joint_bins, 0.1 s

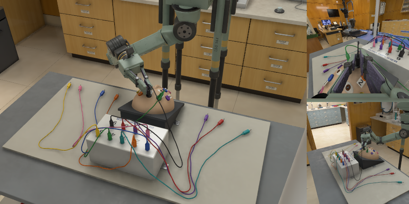R joints 76 59 -60 123 -83 55 -13, 736 12 183, 61 76 -22, 77 -63 -9, 11. Torso joints 618. Base. Camera 1649 409 896, -73 -30 -62, -37 93 -2

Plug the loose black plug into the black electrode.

128 128 128 127 128 128 127 0 128 128 128 128
